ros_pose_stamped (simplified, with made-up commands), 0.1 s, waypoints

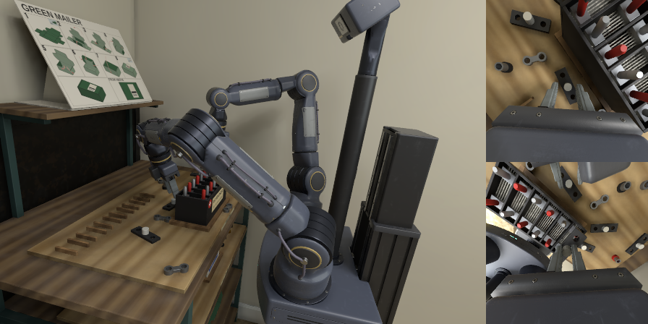R 388 -111 157, 0 0 -100, 69 -72 0, 17. L 499 -31 61, -22 -26 -94, -76 65 0, 36. Base. Camera 131 786 449, 16 -94 -29, -98 -20 10
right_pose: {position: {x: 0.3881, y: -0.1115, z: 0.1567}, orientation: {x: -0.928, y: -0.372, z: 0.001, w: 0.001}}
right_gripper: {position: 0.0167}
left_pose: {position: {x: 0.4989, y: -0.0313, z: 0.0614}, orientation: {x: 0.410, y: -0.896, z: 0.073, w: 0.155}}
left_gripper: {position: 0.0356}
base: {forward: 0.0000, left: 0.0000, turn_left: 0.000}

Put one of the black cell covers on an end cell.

right_pose: {position: {x: 0.3891, y: -0.1107, z: 0.1522}, orientation: {x: -0.930, y: -0.367, z: 0.001, w: 0.001}}
right_gripper: {position: 0.0087}
left_pose: {position: {x: 0.4970, y: -0.0314, z: 0.0466}, orientation: {x: 0.410, y: -0.896, z: 0.074, w: 0.155}}
left_gripper: {position: 0.0366}
base: {forward: 0.0006, left: -0.0002, turn_left: 0.001}
